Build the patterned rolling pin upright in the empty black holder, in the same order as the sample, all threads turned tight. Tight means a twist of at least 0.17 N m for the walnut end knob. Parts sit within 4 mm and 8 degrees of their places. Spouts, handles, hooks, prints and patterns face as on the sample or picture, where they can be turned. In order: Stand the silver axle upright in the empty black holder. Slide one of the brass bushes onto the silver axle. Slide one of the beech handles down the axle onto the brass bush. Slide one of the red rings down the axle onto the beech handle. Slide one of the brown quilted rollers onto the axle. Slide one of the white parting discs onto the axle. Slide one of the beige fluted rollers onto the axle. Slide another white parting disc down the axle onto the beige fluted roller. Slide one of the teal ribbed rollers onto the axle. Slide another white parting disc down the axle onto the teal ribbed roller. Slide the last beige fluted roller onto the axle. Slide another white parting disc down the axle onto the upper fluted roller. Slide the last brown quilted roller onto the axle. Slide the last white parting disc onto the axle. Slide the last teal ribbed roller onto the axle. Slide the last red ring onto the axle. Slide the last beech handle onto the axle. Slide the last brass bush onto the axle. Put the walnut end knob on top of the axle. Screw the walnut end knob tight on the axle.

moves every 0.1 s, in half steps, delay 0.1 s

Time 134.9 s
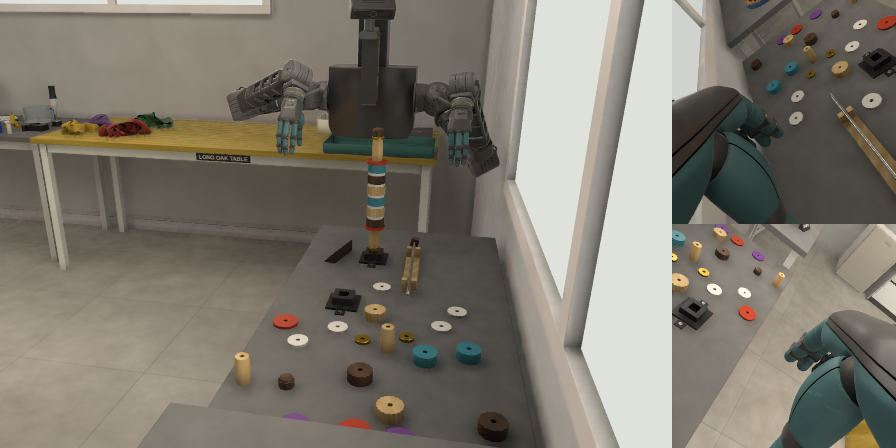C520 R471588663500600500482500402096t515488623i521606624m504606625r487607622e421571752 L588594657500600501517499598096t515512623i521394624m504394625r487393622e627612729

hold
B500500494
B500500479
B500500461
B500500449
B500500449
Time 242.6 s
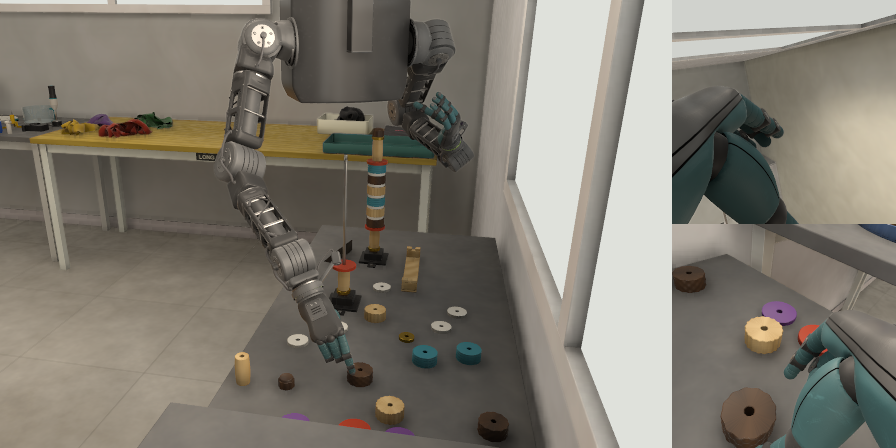C520 R509659494538592507519499402044t515506624i515587625m507544574r490540566e445585589 L561549623423437493468529590096t515512623i521394624m504394625r487393622e559570729

hold
hold
R506506502
R514512502
R524516502
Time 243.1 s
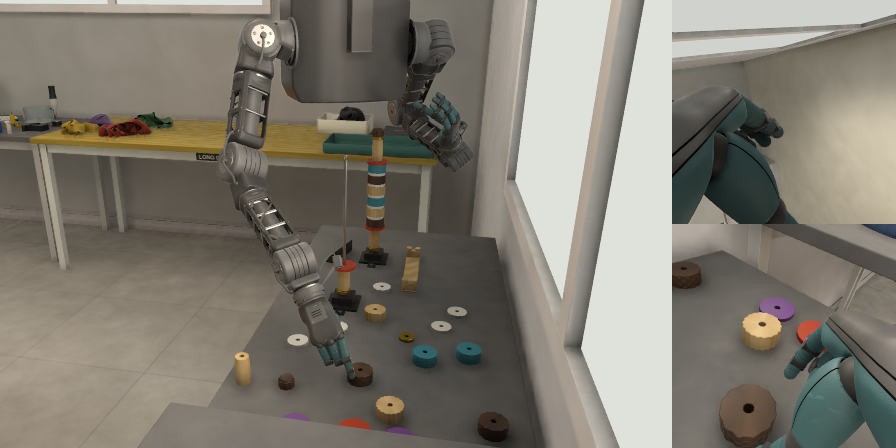C520 R509660494537592507518500402044t515506624i515587625m507544574r490540566e447584589 L561549623423437493468529590096t515512623i521394624m504394625r487393622e559570729

R526522505
R521524506
R515522504
R510516501
R504512499
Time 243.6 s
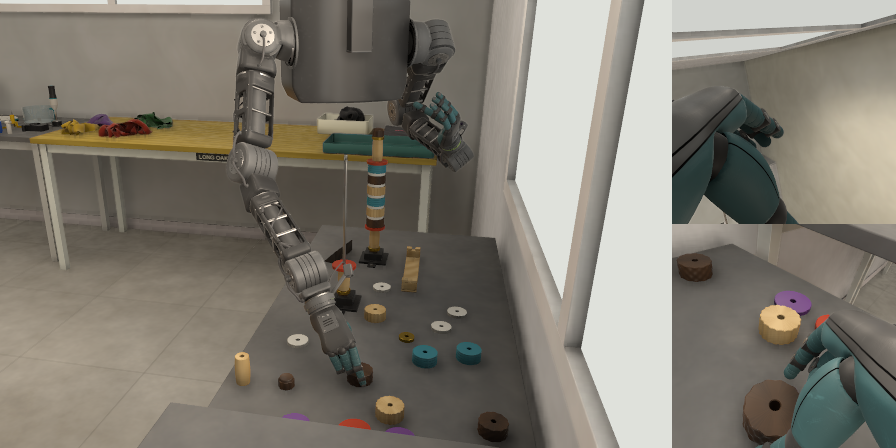C520 R515666495538592507518500402044t515506624i515587625m507544574r490540566e453584587 L561549623423437493468529590096t515512623i521394624m504394625r487393622e559570729

hold
R500502500
hold
hold
Rt500505500i500495500
hold
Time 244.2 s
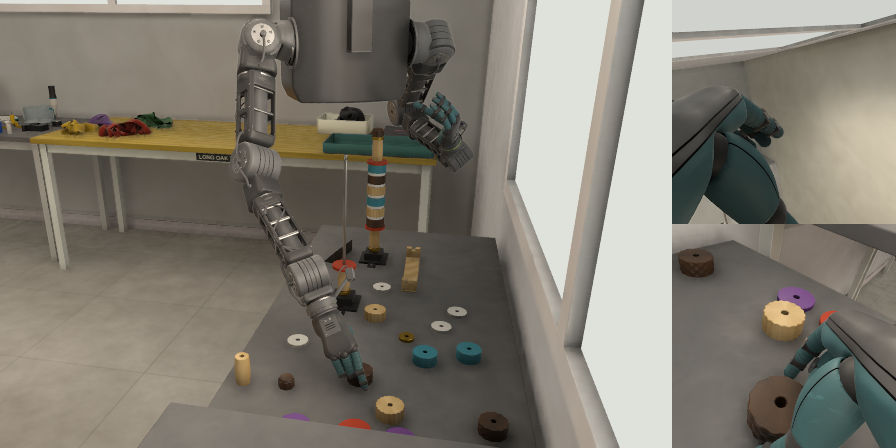C520 R515667495538592507518500402044t515506624i515587625m507544574r490540566e454583587 L561549623423437493468529590096t515512623i521394624m504394625r487393622e559570729

Ri500495500
Rt500504500i500495500
Rt500504500i500495500
Ri500495500
Rt500504500i500495500
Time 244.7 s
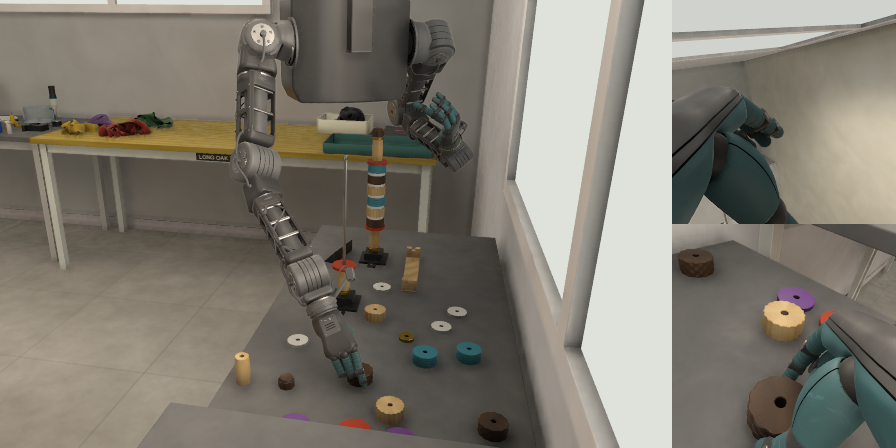C520 R515667495538592507518500402033t515513624i515579625m507544574r490540566e454583587 L561549623423437493468529590096t515512623i521394624m504394625r487393622e559570729

Rt500502500i500497500
Rt500507499i501493499m500500498r500500498
Rt500511499i501489499m500500497r500500497
Rm500500497
Rt501513499i501488499m500500497r500500497
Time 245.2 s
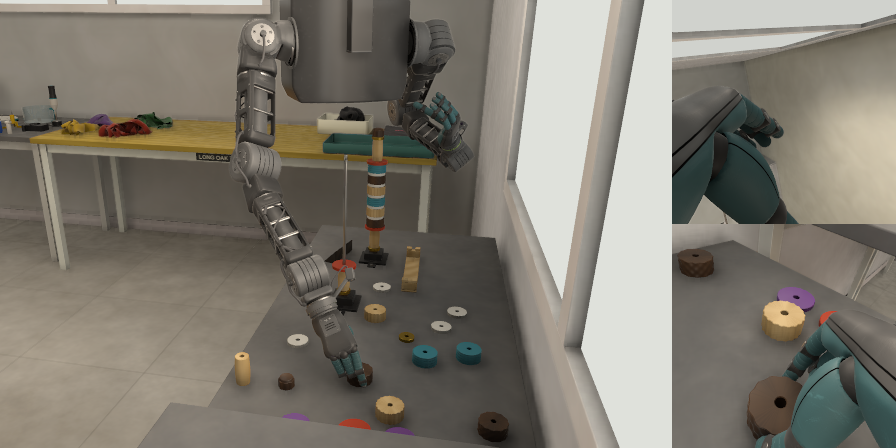C520 R515667495538592507518500402031t515514624i515577625m507544572r490540564e454583587 L561549623423437493468529590096t515512623i521394624m504394625r487393622e559570729

Ri501488498m500500497r500500497
Rm500500497
Rm500500497r500500497
R499488502
R499466504501498498500m500500497r500501497
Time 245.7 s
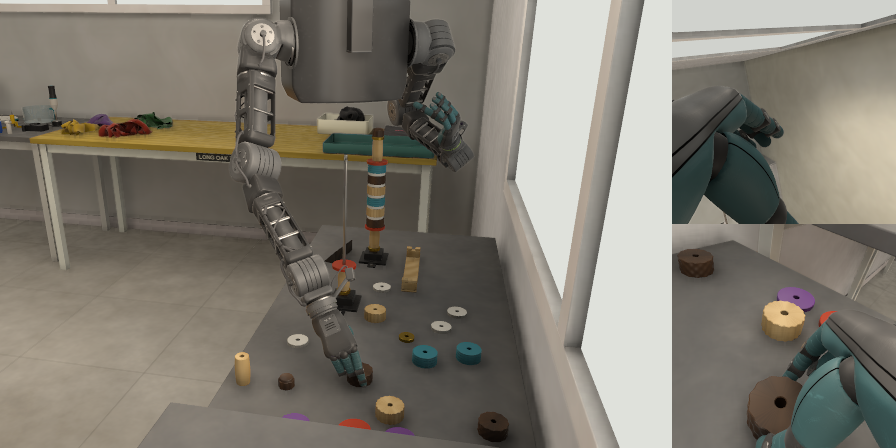C520 R515667495538592507518500402031t515514624i515577625m507544567r490540560e453584588 L561549623423437493468529590096t515512623i521394624m504394625r487393622e559570729

R495442511501492498500
R493418525500482500500m500500497r500501498
R494404538500474500500
R495404548500468500500
R496408555500464500500m500501499r500501499
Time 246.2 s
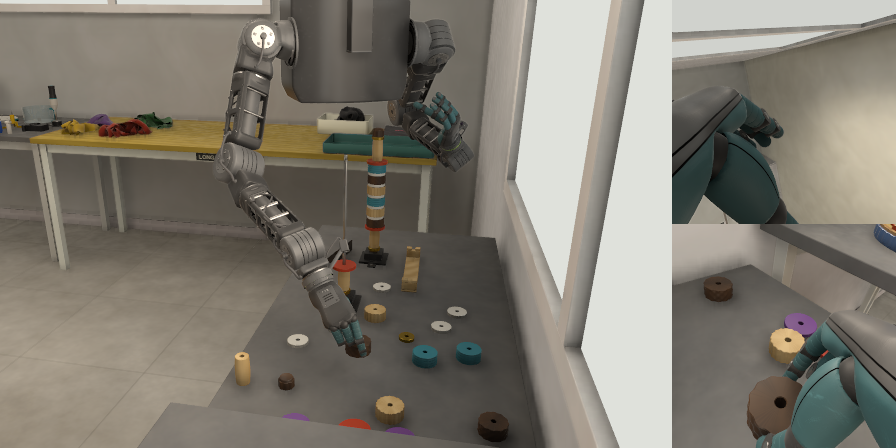C520 R514647502536592512532499405031t515514624i515577625m507544564r490541557e437585593 L561549623423437493468529590096t515512623i521394624m504394625r487393622e560570729

R495410557501462498500
R493412558501462498500
R492412560501464498500
R492412562502464499500
R492412562502464501500
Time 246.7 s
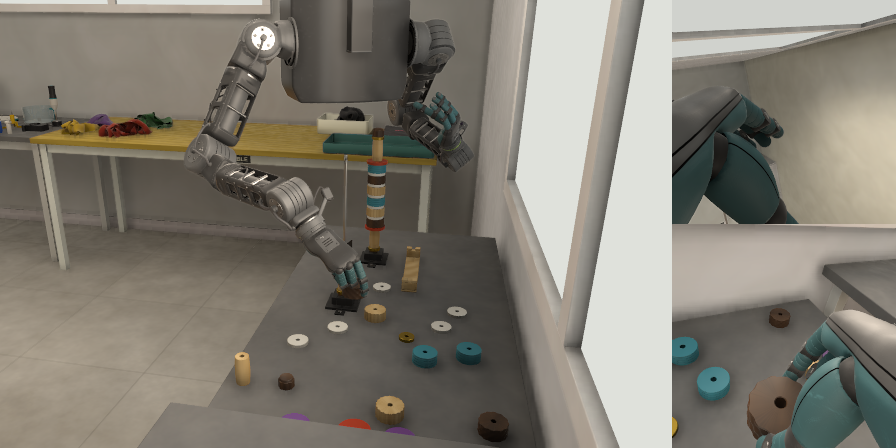C520 R512624518531592522561499421031t515514624i515577625m507545563r490542556e421580593 L561549623423437493468529590096t515512623i521394624m504394625r487393622e560570729

R492412560502464501500
R492412562502464499500
R492412562501464498500
R492414562500464500500
R491414564502464501500
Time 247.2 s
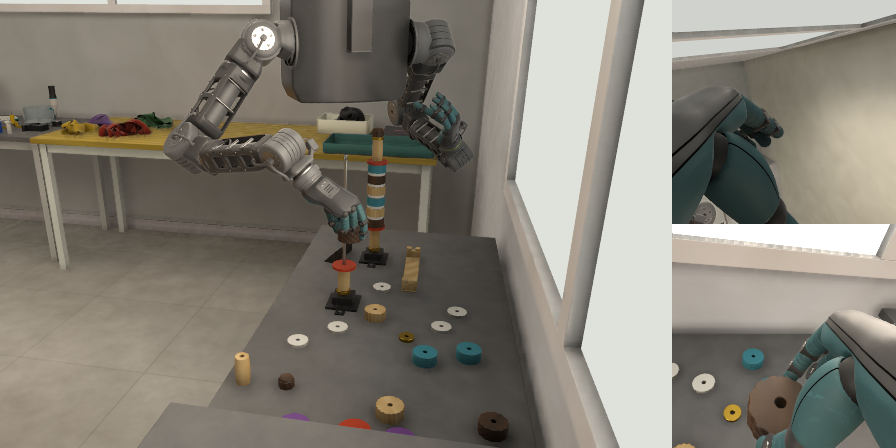C520 R510600535521593531584499445031t515514624i515577625m507545563r490542556e412572590 L561549623423437493468529590096t515512623i521394624m504394625r487393622e559570729

R493412564502464499500
R493414564502464499500
R493416566502464501500
R494418571500464500500
R496424576501466498500
